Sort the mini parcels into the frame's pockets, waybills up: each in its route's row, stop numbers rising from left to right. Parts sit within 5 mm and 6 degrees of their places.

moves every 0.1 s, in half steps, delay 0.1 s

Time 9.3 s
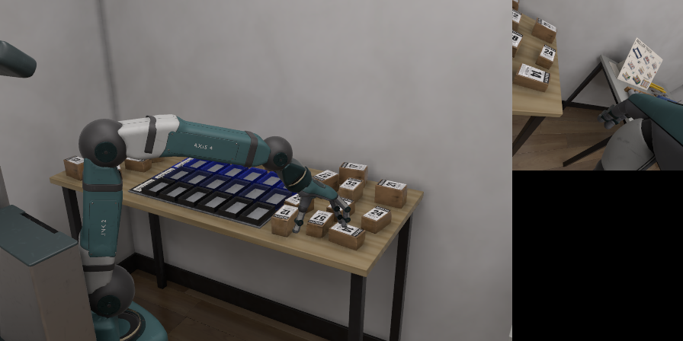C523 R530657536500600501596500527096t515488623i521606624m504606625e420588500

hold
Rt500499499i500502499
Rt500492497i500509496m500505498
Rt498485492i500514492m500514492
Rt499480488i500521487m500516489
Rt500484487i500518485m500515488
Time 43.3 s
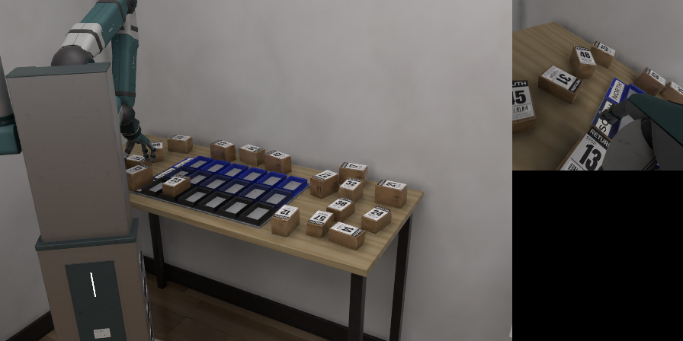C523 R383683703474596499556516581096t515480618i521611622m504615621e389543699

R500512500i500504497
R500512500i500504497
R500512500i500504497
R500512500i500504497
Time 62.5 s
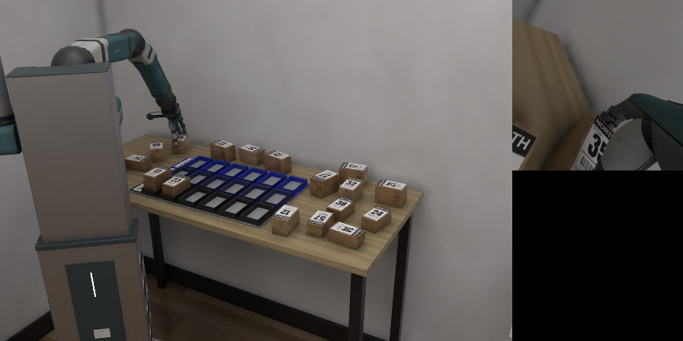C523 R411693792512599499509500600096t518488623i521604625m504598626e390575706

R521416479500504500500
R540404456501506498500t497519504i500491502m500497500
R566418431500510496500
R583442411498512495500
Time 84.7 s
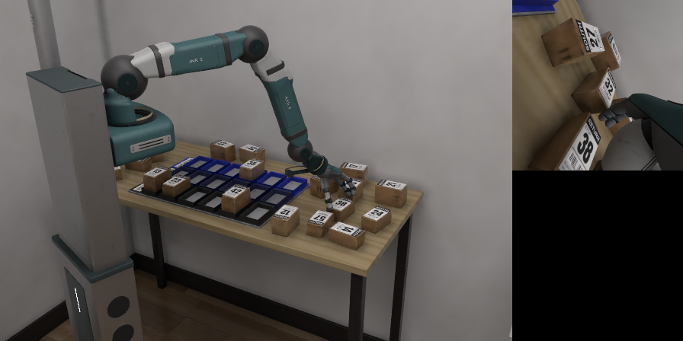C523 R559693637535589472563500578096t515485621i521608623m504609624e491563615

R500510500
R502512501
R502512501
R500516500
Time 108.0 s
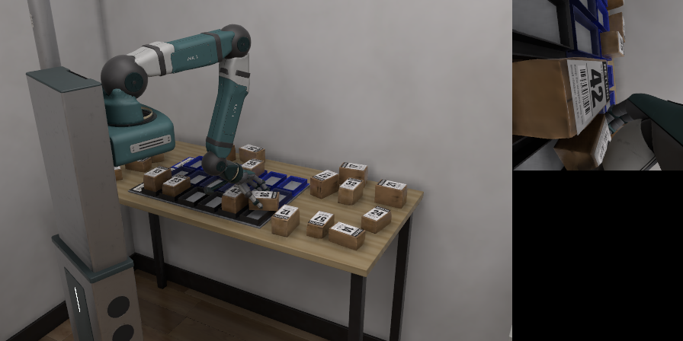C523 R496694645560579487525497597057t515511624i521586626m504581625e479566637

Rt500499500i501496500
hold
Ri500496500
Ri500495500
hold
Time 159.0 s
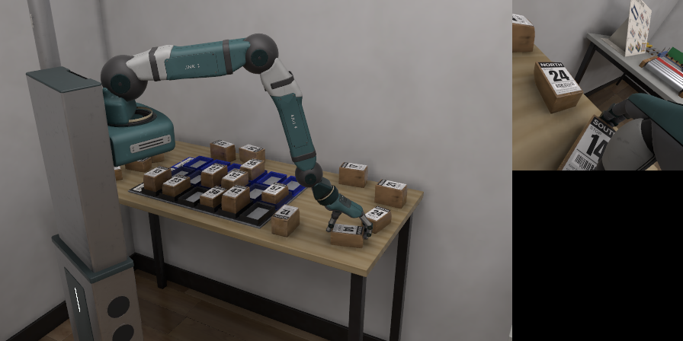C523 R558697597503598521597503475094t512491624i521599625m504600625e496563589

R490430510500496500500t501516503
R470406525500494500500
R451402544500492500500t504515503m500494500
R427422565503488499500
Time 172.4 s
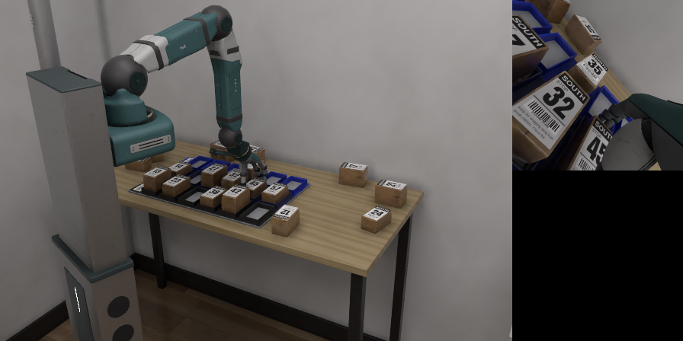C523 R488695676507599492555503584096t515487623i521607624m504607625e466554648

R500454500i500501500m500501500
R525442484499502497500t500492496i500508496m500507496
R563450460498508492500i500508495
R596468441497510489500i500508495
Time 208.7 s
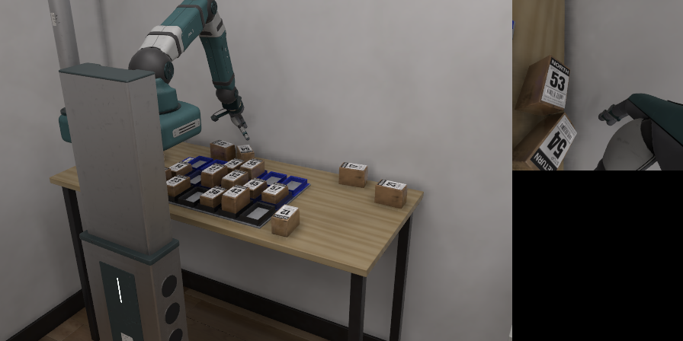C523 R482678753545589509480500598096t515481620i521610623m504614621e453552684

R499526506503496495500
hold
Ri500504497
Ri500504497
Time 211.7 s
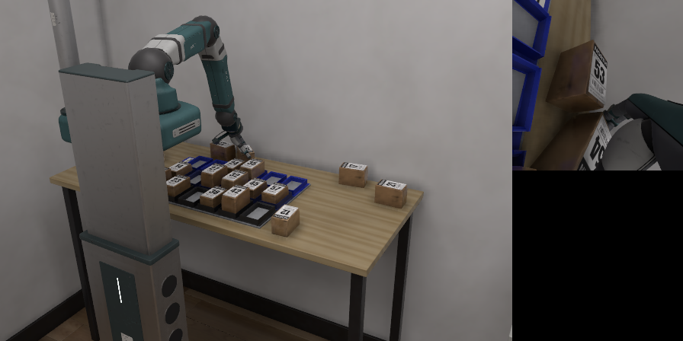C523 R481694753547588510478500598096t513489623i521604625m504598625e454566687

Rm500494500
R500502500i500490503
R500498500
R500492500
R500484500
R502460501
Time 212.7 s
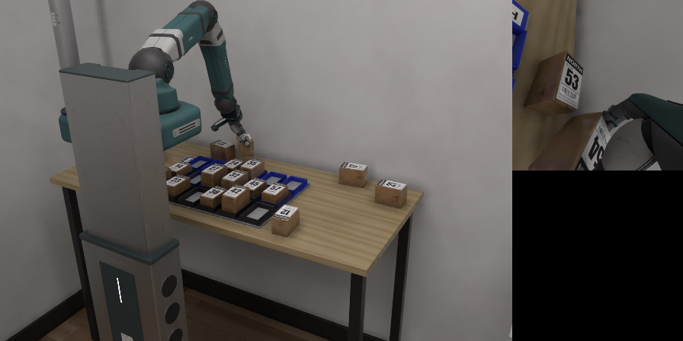C523 R481676752544589508482500598096t515489623i521605625m504598625e453548683

R521440441484552546500
R525468429480566553500t499517504
R527482426481570551500
R527492423481574547500
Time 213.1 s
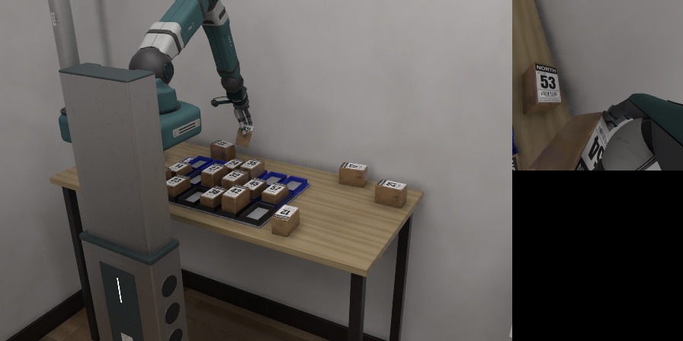C523 R484667738510598486522512597096t514488623i521605625m504598625e457536676

R527496423480574544500
R527500423480576539500
R527500421480578537500
R525502418477578533500
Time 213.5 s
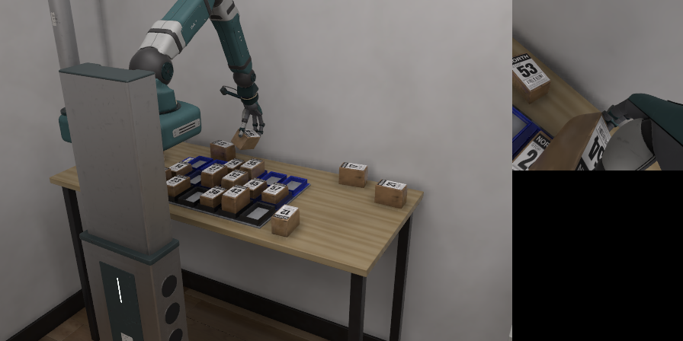C523 R487667722472593478562536570096t514488623i521605625m504598625e463533670

R524502415476578530500
R524504415476580528500
R522502414475580525500
R519502412473580524500
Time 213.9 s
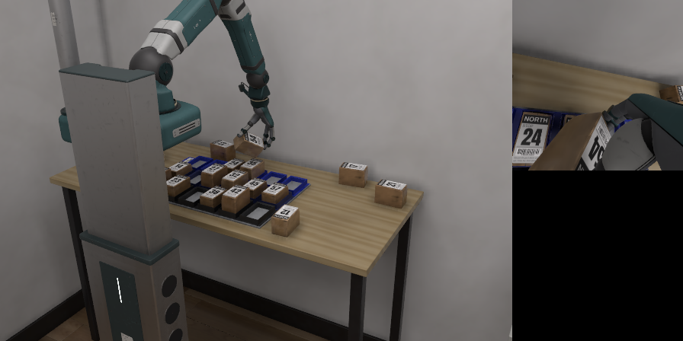C523 R491667705444582488579558521096t514488623i521605625m504598625e470532665

R517502411470580520500
R515504410469580519500
R513504411468580517500
R508502411466580516500
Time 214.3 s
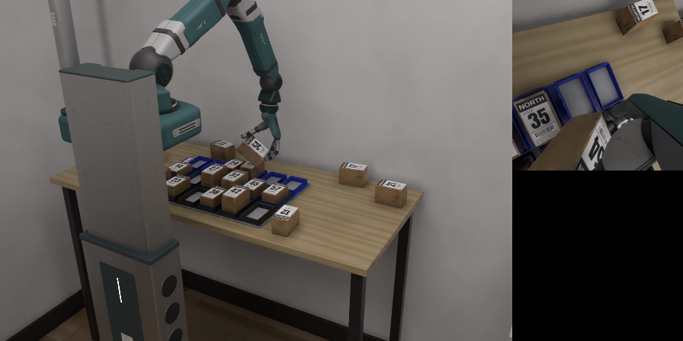C523 R494667688432573508566566465096t514488623i521605625m504598625e477533659

R507500410463578514500
R504502411461576513500
R501502411459576512500
R499504410457576512500t501518504i499491502m501495500
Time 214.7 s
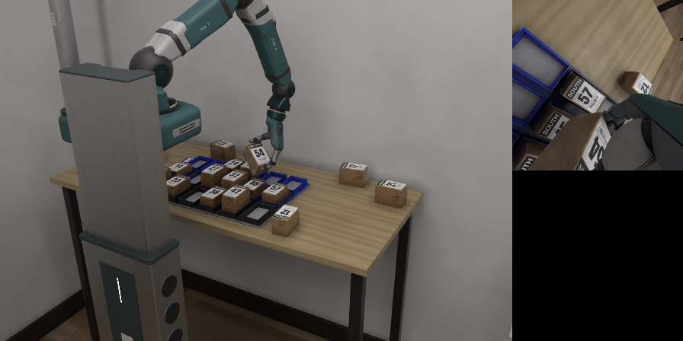C523 R495667669435571527528555421096t514488623i521605625m504598625e485534651

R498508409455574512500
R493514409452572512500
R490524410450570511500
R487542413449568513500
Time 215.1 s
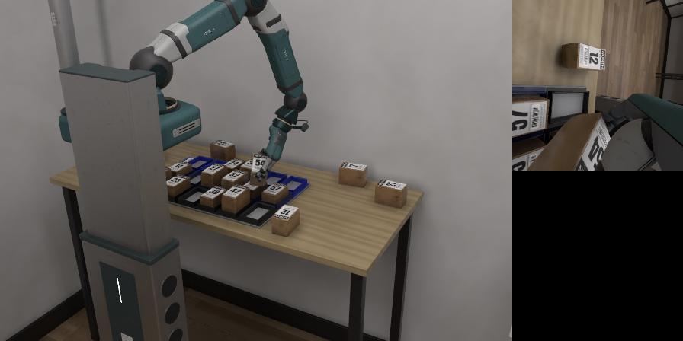C523 R495670650446577534478526406096t514488623i521604625m505597625e494539642

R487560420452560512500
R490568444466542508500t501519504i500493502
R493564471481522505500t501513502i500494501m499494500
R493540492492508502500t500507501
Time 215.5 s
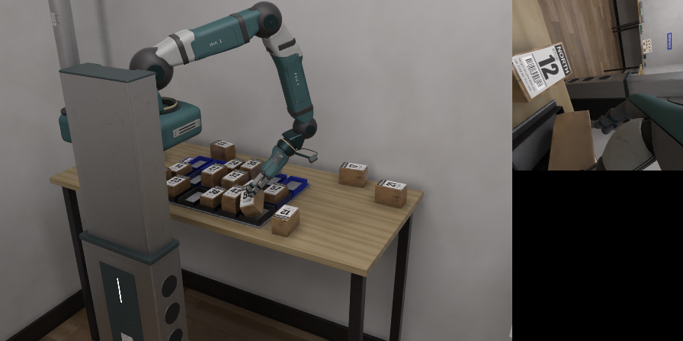C523 R494683637451582531448501415070t515507627i520592628m505592625e502554636

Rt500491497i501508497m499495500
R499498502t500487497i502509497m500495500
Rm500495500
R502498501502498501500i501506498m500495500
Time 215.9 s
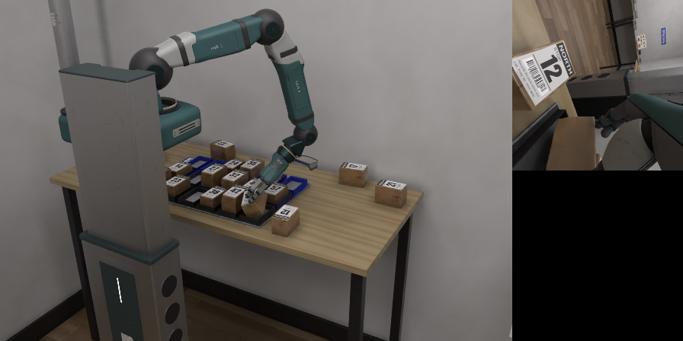C523 R494684637451582530447500415079t515495625i521595627m504585625e503556636

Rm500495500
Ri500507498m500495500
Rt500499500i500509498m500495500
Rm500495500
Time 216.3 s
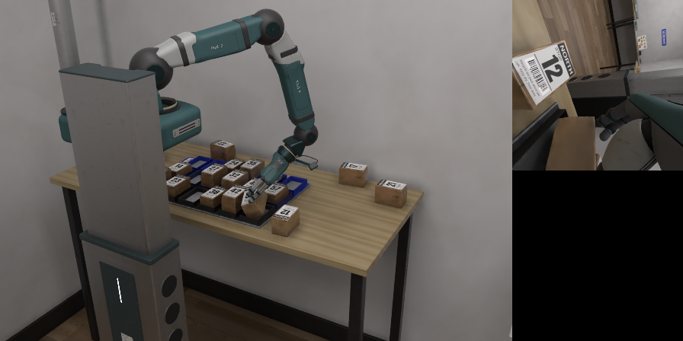C523 R494684637450581531447500415081t515493624i521599626m504579625e503556636

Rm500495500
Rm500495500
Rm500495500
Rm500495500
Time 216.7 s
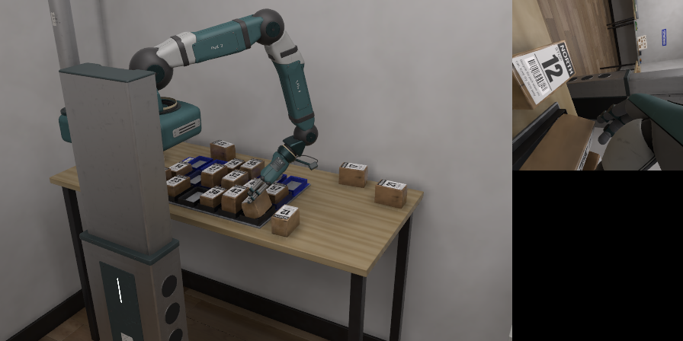C523 R494684637450581531447500415081t515492624i521604625m504573625e503556636

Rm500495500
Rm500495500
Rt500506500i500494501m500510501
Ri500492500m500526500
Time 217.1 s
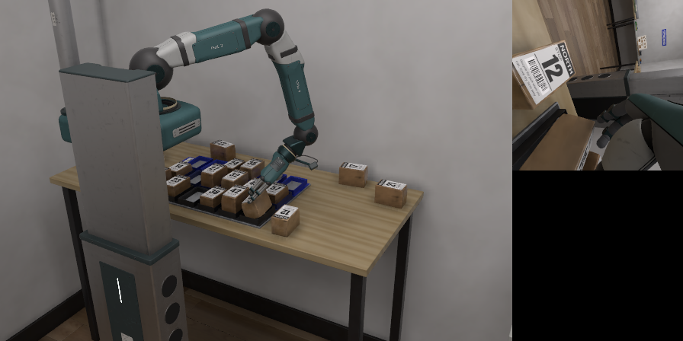C523 R494684637450581531447500415077t515494624i521602625m504570626e503556636

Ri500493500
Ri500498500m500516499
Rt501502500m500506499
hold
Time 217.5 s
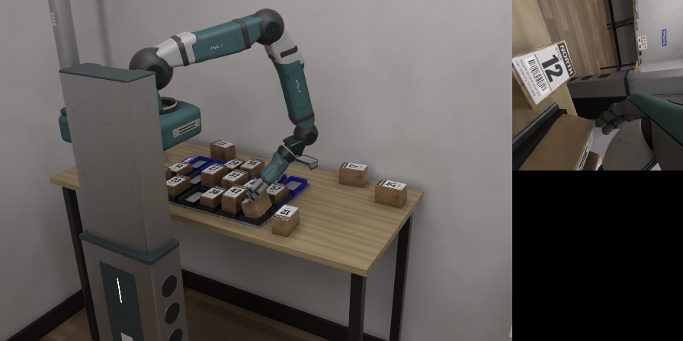C523 R494684637451581531447500415082t515498624i521596625m504595625e503556636

hold
R497478501514490496500t501490499i500507499m500510500
R497458501533478491500t501484497i500512497m500513499
R498456499553460483500t500487498
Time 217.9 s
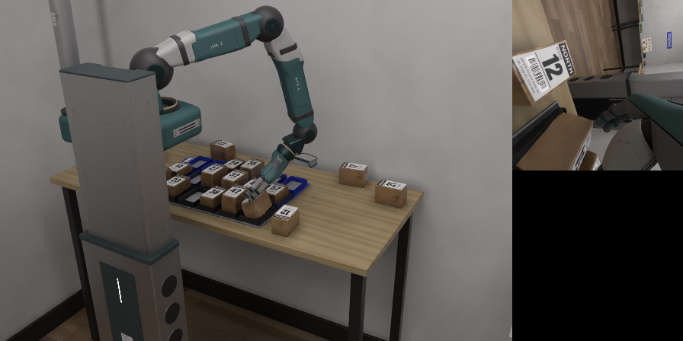C523 R493679638451579536454511412096t515490623i521603624m504604625e501549635

R498470499564444479500t500495499
R497480501567430473500
R499486502562422470500t500501500
R498490503555418467500
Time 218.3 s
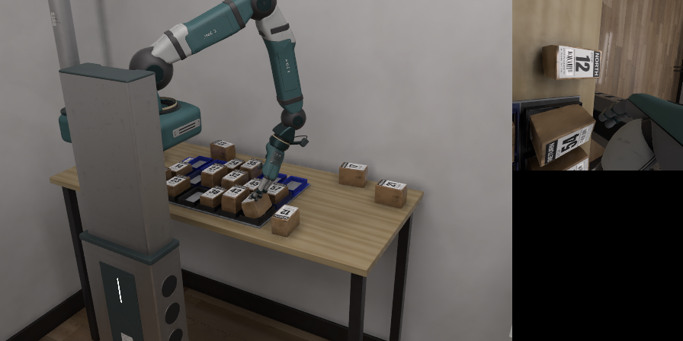C523 R493674638444569545502556417096t515485622i521608623m504608624e496535630

R497492505546414466500
R498494508538412464500
R498496508530410462500
R496498507525408459500
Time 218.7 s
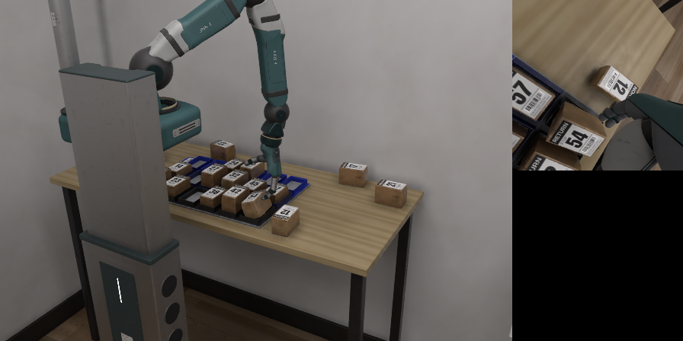C523 R492673639438574528560567456096t515485622i521608623m504609624e492528629

R494498506518406460500
R493500508512406458500
R492502510506406456500
R491504509501406453500
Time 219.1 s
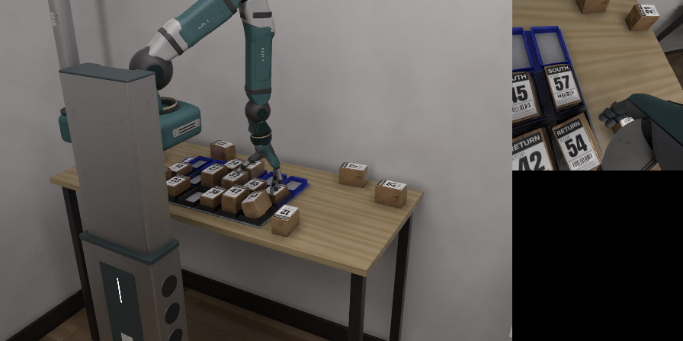C523 R492674639454589498588545514096t515485622i521608623m504609624e489526632

R488506509495408451500
R490512510490410451500
R491520511487416449500
R490530506488434457500
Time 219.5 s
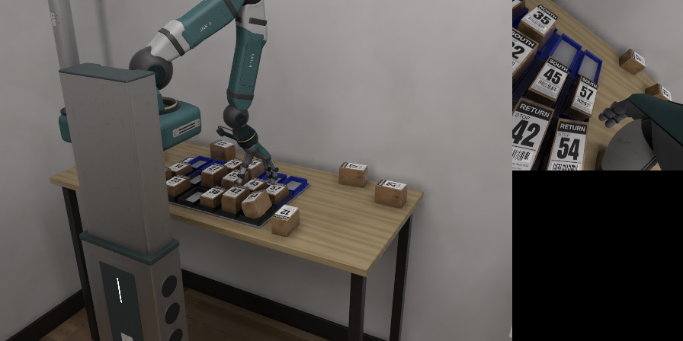C523 R491676640497597475573519566096t515485622i521608623m504609624e491533639

R486534501491454467500
R491524500494476483500
hold
hold
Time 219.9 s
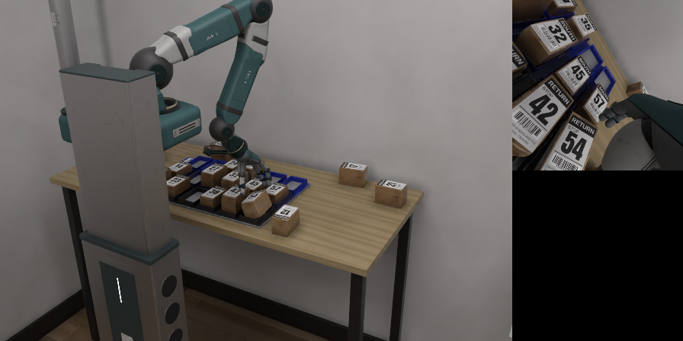C523 R491681640517594472559513580096t515485622i521608623m504609624e495544644

hold
R500502500500500500500
R500508500
R500512500
R500512500
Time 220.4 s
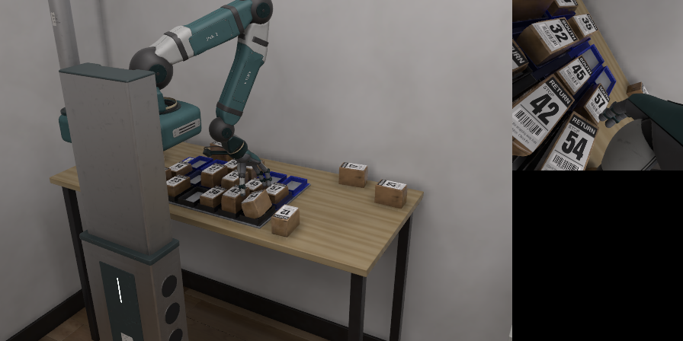C523 R491682640517594472559513580096t515485622i521608623m504609624e496545644

R500512500
R502512501
R502512501
R500512500
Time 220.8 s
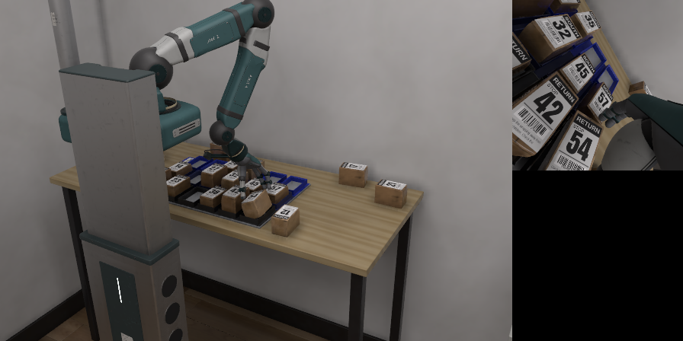C523 R491684640517594472559513580096t515485622i521608623m504609624e497548644

R500512500
R500512500
R500512500
R500512500
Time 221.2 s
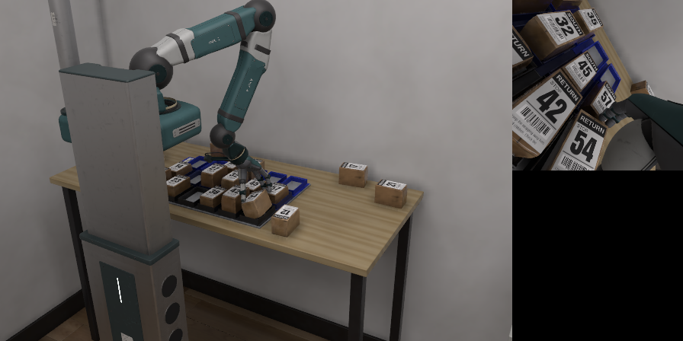C523 R491687640517594472559513580096t515485622i521608623m504609624e498551645

R502512501
R502512501
R500512500
R500512500
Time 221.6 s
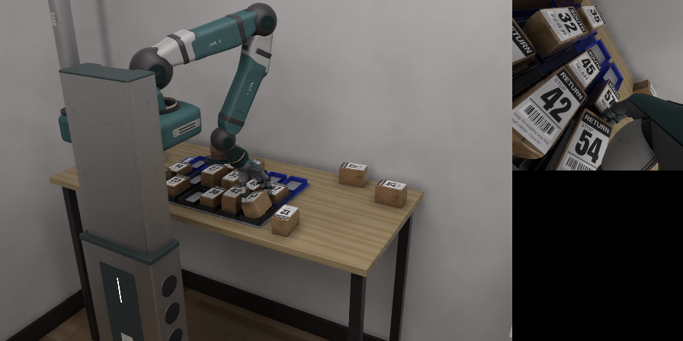C523 R491690640517594472559513580096t515485622i521608623m504609624e498554645

R502512501
R502512501
R500510500
hold
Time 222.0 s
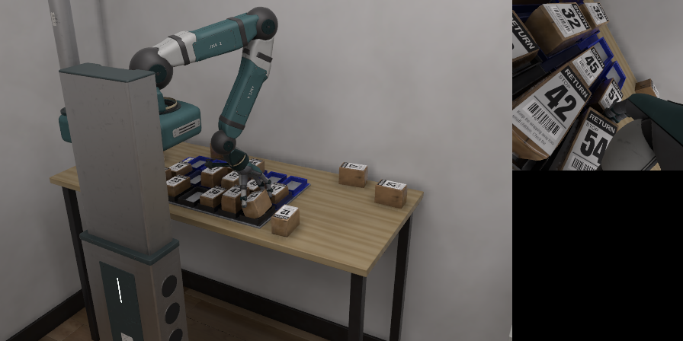C523 R491692640517594472559513580096t515485622i521608623m504609624e499556645

hold
hold
Rt500505502i500497502m500495501
hold
Rt499500500i500496502
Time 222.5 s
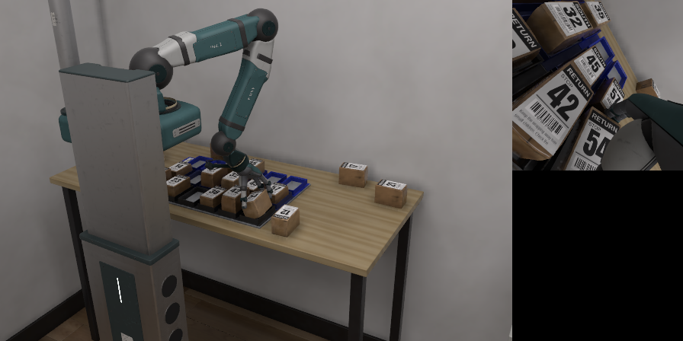C523 R491692640517594472559513580096t515487623i521607624m504605625e499556645

Rt500499499i501500500m500494500
hold
Rm500499500
Rt500506502i500496501m500499500
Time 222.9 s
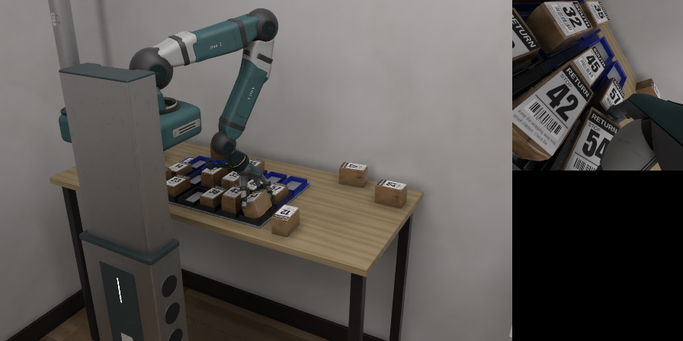C523 R491692640517594472559513580096t515485621i521606624m504602625e499556645

Rt500513504i499492503m500496501
Rt500517504i499490503m500494501
hold
Rt500517504m500493501
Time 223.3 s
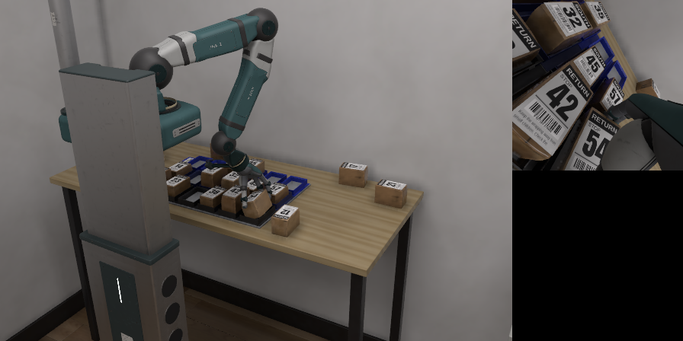C523 R491692640517594472559513579096t515488623i521603625m504601625e499556645

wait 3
Rt500525504i500487503m500491500
R499500502t500527504i500486503m500490500
R499486502503500499500
R499472502
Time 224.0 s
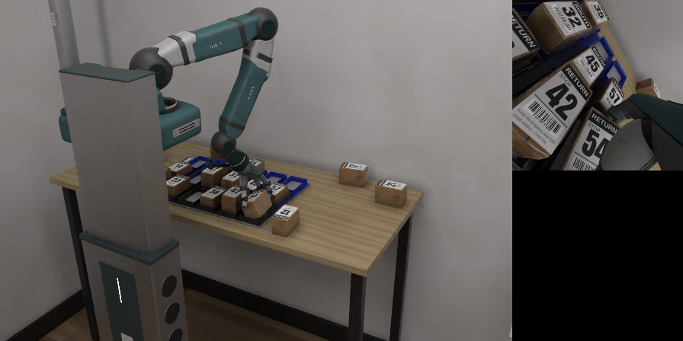C523 R491692640517594472559513579096t516488623i521600626m504601625e499555645

R499462502t499526504m500489500
R501460503500502500500
R511454501503508502500m500489501
R526450503508516502500
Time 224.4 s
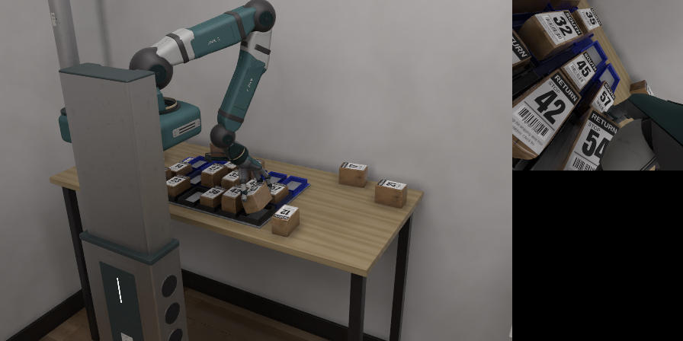C523 R491684640517595473560512579096t515488623i521600626m504601625e496546643

R555456508516532504500
R579468510523546508500
R597482510527554508500
R600492510530556508500
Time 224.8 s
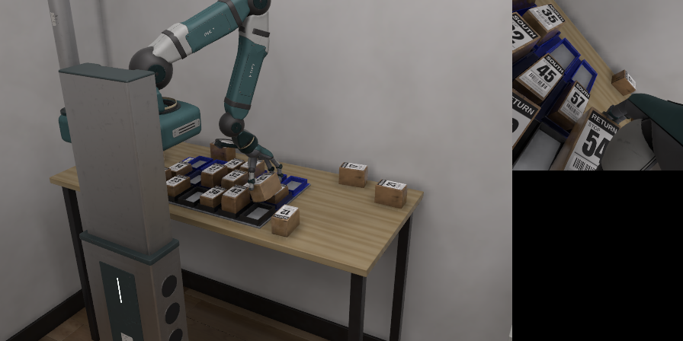C523 R503676642507598482578506562096t515488623i521600626m504601625e494535636

R602502511531556506500
R602516511531554506500
R594546508529548505500
R581570506526542503500
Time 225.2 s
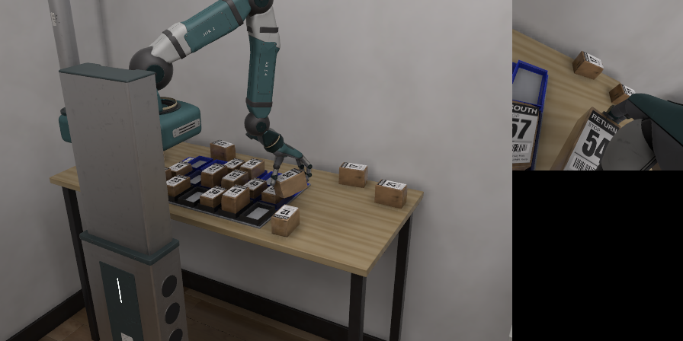C523 R524678645498600503596501528096t515488623i521600626m504601625e498540632

R553576504518528501500
R525566500509514500500
R505540498
hold
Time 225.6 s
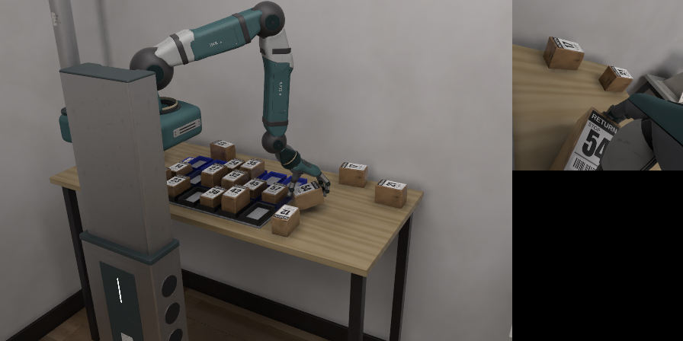C523 R533693647498599514599501511096t515488623i521600626m504601625e504553632

hold
hold
hold
R500504500
R500508500
